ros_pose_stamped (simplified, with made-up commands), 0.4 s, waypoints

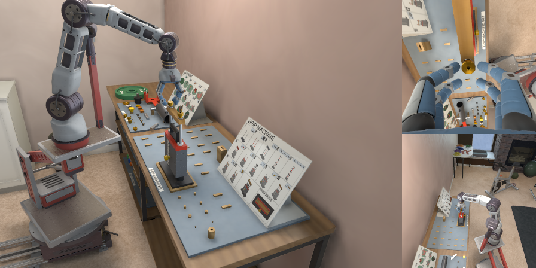R 675 304 356, 0 0 -100, -47 -88 0, 32, tips 19 -24 147, 18 24 147, -18 22 146, -18 -22 146. Base. Camera 1613 -484 798, -61 65 -44, 72 70 4
pose: {position: {x: 0.6754, y: 0.3041, z: 0.3560}, orientation: {x: 0.971, y: -0.241, z: -0.001, w: 0.000}}
gripper: {position: 0.0315}
thumb: {thumb_x: 0.0185, thumb_y: -0.0238, thumb_z: 0.1467}
index: {index_x: 0.0184, index_y: 0.0237, index_z: 0.1466}
middle: {middle_x: -0.0184, middle_y: 0.0218, middle_z: 0.1462}
ring: {ring_x: -0.0184, ring_y: -0.0217, ring_z: 0.1460}
base: {forward: 0.0000, left: 0.0000, turn_left: 0.000}

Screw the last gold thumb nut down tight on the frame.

pose: {position: {x: 0.6752, y: 0.2884, z: 0.3566}, orientation: {x: 0.974, y: 0.227, z: -0.001, w: 0.001}}
gripper: {position: 0.0310}
thumb: {thumb_x: 0.0185, thumb_y: -0.0232, thumb_z: 0.1467}
index: {index_x: 0.0184, index_y: 0.0239, index_z: 0.1466}
middle: {middle_x: -0.0184, middle_y: 0.0230, middle_z: 0.1464}
ring: {ring_x: -0.0184, ring_y: -0.0228, ring_z: 0.1462}
base: {forward: -0.0001, left: 0.0000, turn_left: 0.000}
